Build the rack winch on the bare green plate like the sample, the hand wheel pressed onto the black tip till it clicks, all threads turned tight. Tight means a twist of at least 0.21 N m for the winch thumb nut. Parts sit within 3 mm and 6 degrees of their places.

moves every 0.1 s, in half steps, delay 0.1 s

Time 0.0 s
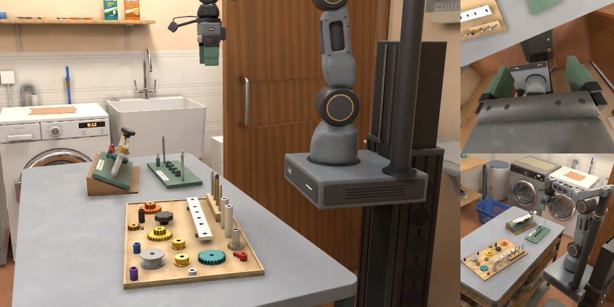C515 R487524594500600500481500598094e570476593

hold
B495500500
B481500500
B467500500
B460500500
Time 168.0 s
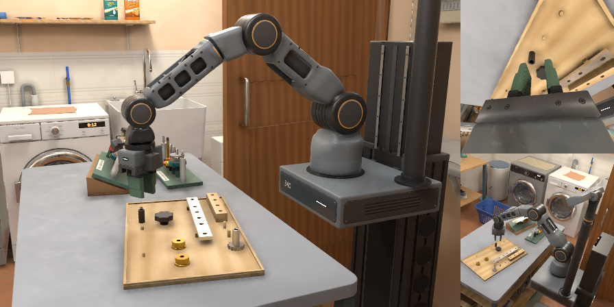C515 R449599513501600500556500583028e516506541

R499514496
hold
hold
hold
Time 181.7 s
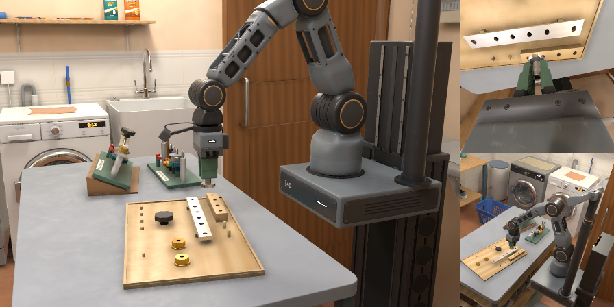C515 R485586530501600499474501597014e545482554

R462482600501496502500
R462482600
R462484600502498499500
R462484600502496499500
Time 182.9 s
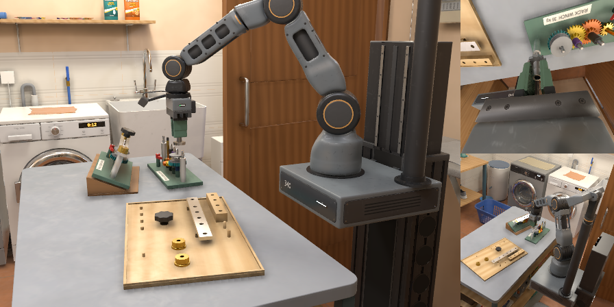C515 R462575593500600500466500594014e534488576

R465484601500498500500
R462488600500496500500
R463494597501496502500
R471510581
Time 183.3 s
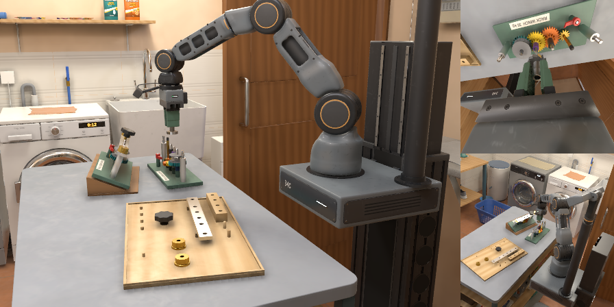C515 R454572615500600499464501593014e526496586

R478522561501498502500
R486524535
R494520512
R500512500
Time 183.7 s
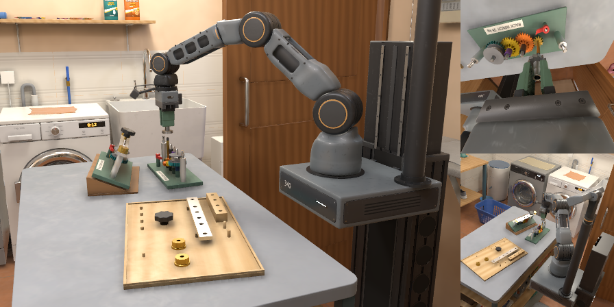C515 R450576627499600500463500593014e522502591

hold
hold
hold
hold
hold
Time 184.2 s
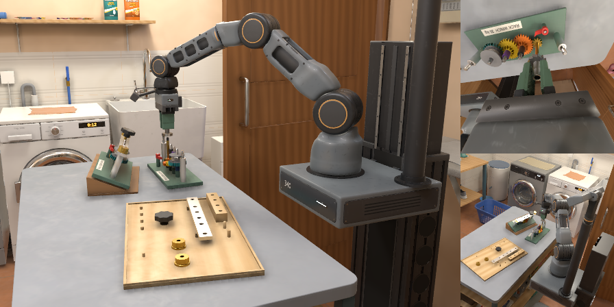C515 R450577627499600500463500593014e522502591

R500500500
R502504499
R502510499
R500512500
R500516500
R502524499
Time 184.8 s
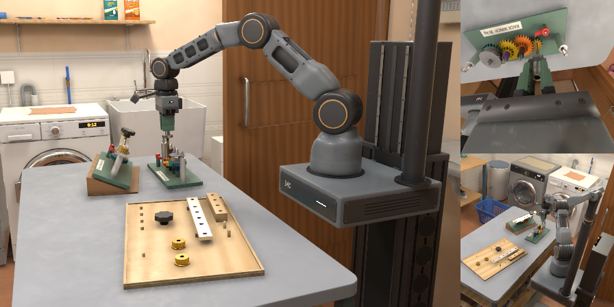C515 R450579627499600500463500593014e521502591

R502538499
R500550500
R500554500
R500552500
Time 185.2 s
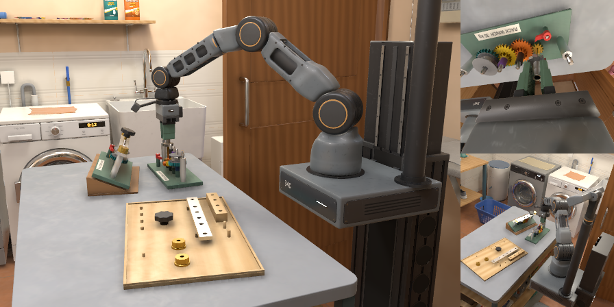C515 R450588627499600500463500593014e519506592

R502538499
R500524500
R500510500
R500504500
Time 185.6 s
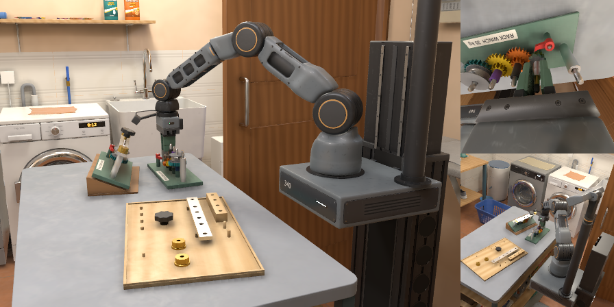C515 R450596627499600500463500593014e517508593

hold
hold
R500500500
hold
R500500500499500498510
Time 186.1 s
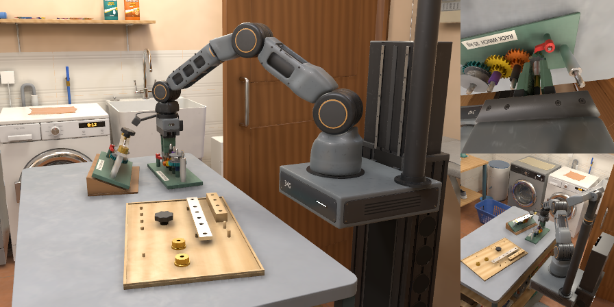C515 R450596627499600500463500593014e517508593

R500500500499500498508
hold
hold
hold
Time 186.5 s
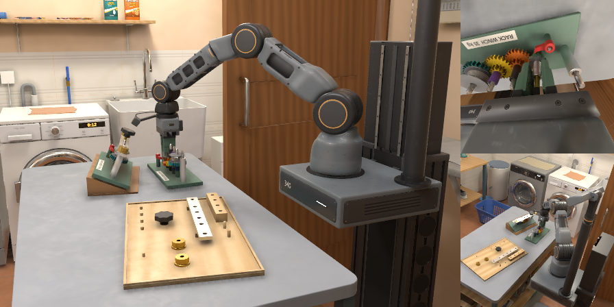C515 R450596627500600499463501593022e517508593

hold
R500496500
R500476500
R500450500
R502424496502498499500
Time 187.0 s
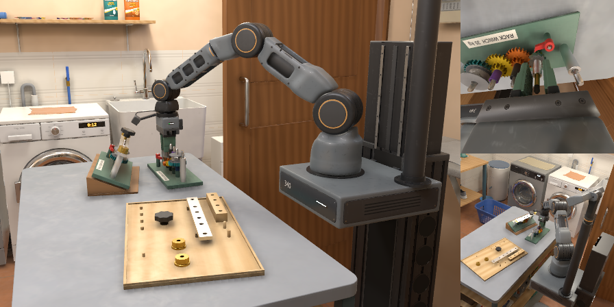C515 R450593627500600499463501593022e518506592

R504412485502494499500
R511434452500484500500
R522466419500472500518
R527494405500466500500
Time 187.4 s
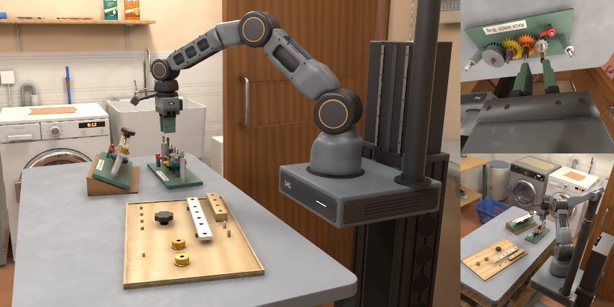C515 R452578619500600500455500589022e525497586

R528508400500466500500
R528514400499466498500
R527514403499466498500
R527516403500464500500
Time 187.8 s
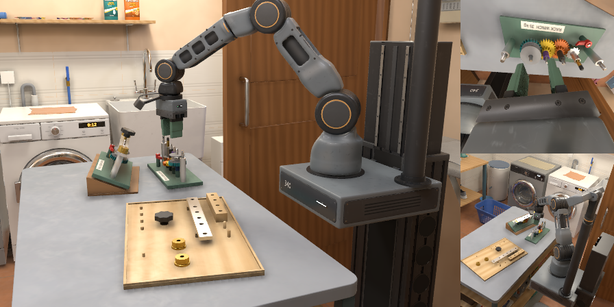C515 R459580595500600500431500572040e530490576

R528516400498464501500
R529516401497466500500
R528516400499466498500
R528516400500466500500
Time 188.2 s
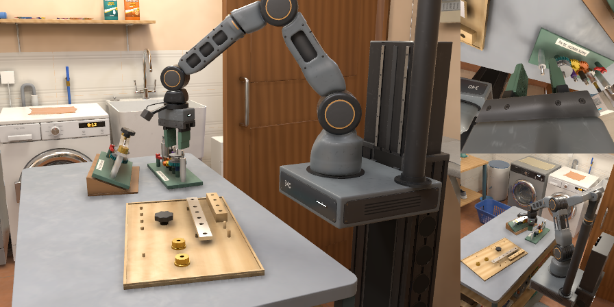C515 R465583573500600500414500551040e534486567

R528516400500466500500
R527514403499466498500
R528514400499466498500
R529516401497466500500
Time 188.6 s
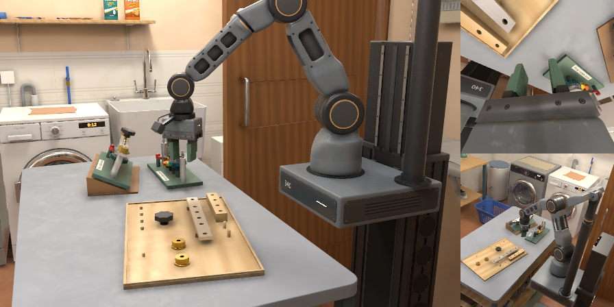C515 R471586554500600500404500530040e537485559

R527516403498466501500
R526518401500466500500
R526522401499466498500
R526532404499466498500
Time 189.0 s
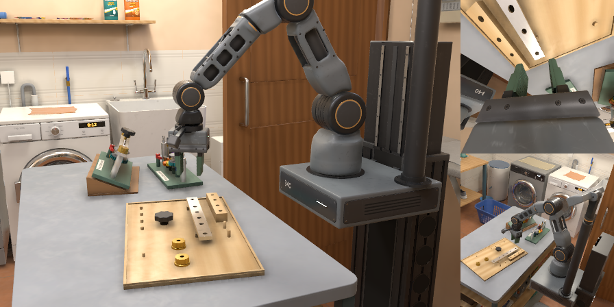C515 R478591529500600500400500500040e537486551

R523540413498470501500
R517548432498476501500
R512550456499484498500
R504540479
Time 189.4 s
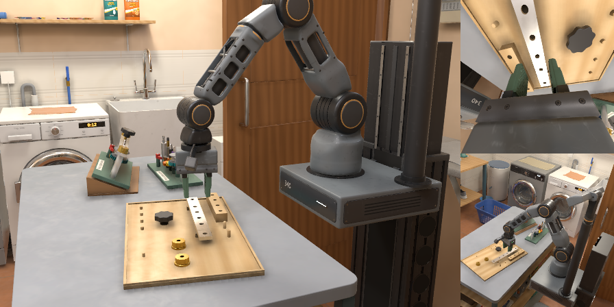C515 R482600515500600500402500483040e533491542

R501524494498498501500
R502510499
hold
hold
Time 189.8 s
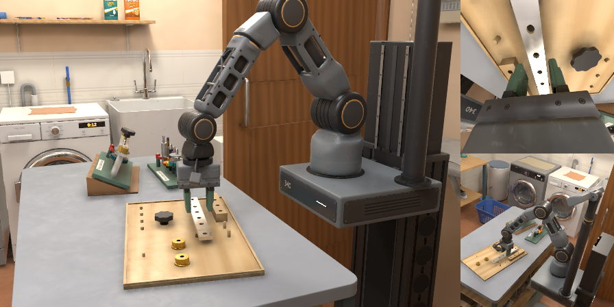C515 R483604513500600500402500481040e532492541

hold
R497512500
R496522498
R497524500
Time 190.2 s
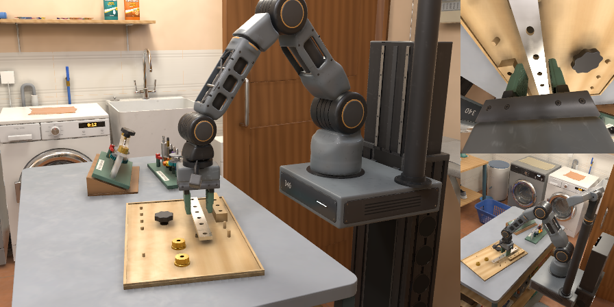C515 R482607513500600500402500481040e530493540

R500516500
R500508500
hold
hold
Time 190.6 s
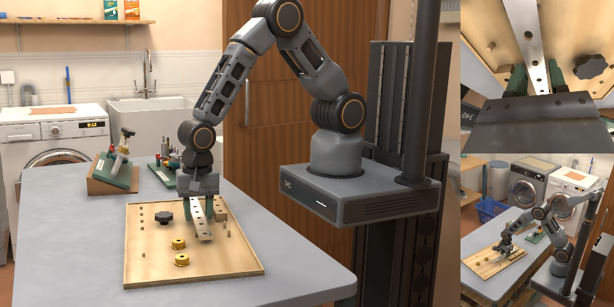C515 R482609513500600500402500481040e529495539

R500500500500500500460
hold
hold
hold
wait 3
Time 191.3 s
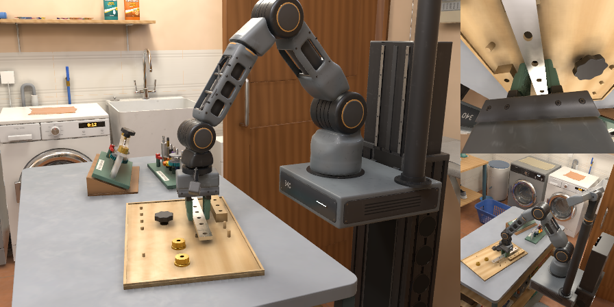C515 R482609513500600500402500481028e529495539

hold
R500494500
R500474500
R499450506
R494428522
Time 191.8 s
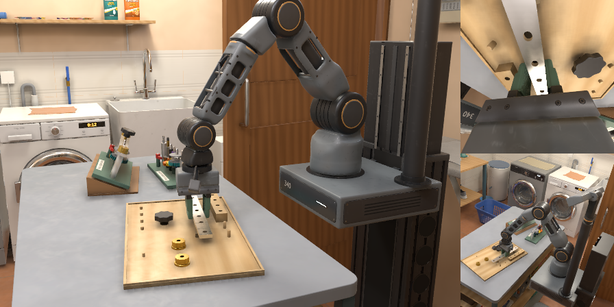C515 R482605513500600500402500481028e532492541

R488416544500498500500
R481426569500496500500
R478444584502496499500
R475460593502496499500
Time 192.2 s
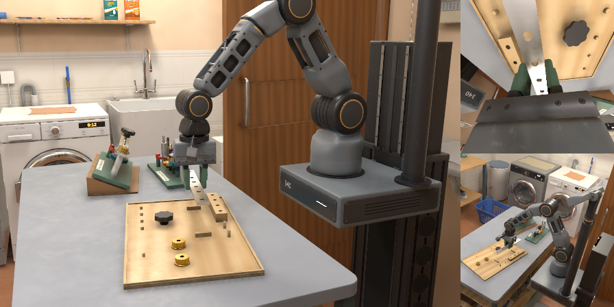C515 R479589524500600499402500479028e539485551

R474470596500494500500
R474478602500494500500
R472482603502496499500
R472486603503496500500
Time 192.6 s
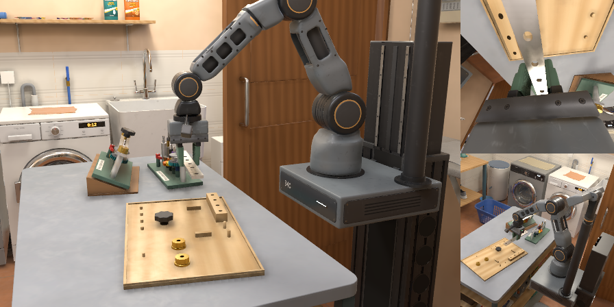C515 R473583546501600499403500475028e540484559

R472488603501494502500
R472488603500494500500
R472488603500494500500
R474488602503494500500
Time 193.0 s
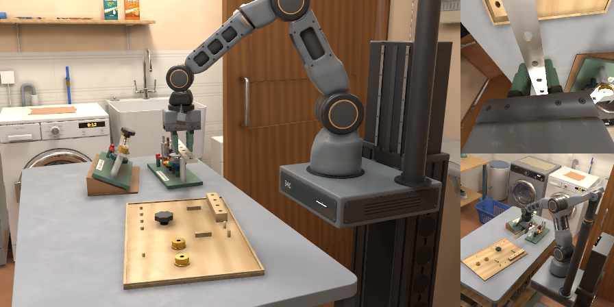C515 R466580571500600499404500470028e537485567

R472488603503494500500
R473488605500494500500
R472490603500496500500
R474492602503496500500
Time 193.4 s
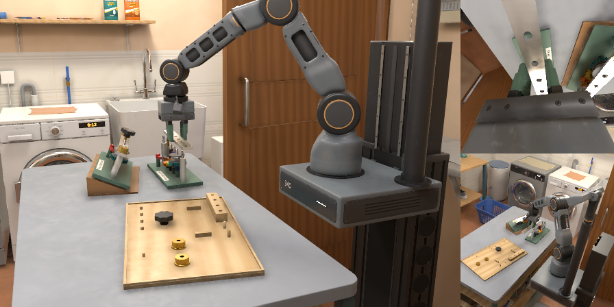C515 R461577591500600499406500467028e532488575

R474498599503494500500
R478514584
R484526562500498500500
R491526532500498500500
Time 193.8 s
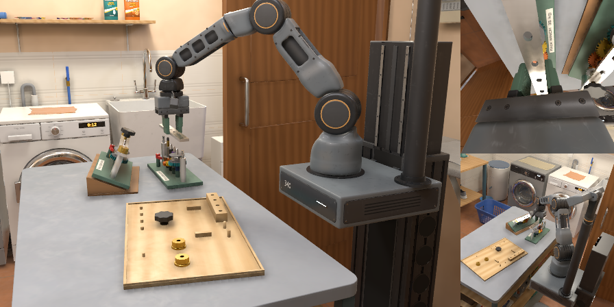C515 R456579611500600500407500464028e526495584

R496520511
hold
R500502500
hold
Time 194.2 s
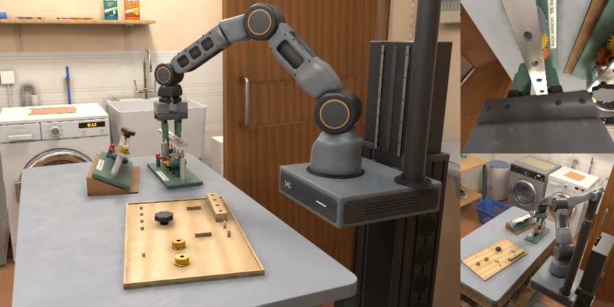C515 R455582613500600500407500463028e525496585

hold
R500502500
R503506500
R503510500
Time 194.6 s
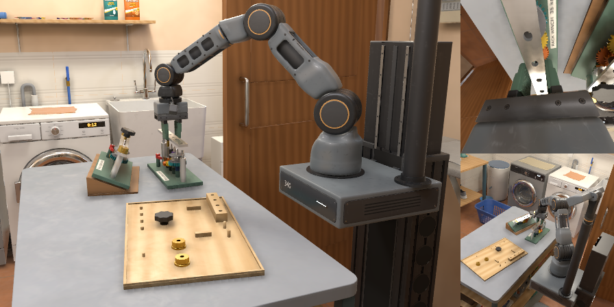C515 R455583614500600500407500463028e525496585

R501514502
R500518500
R500520500
R500520500
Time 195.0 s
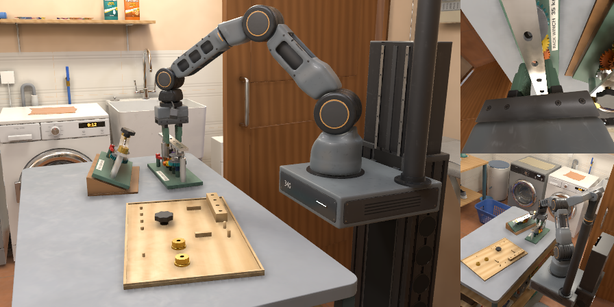C515 R455587614500600500407500463028e524497585

R500516500
R500514500
R502514499
R502512499
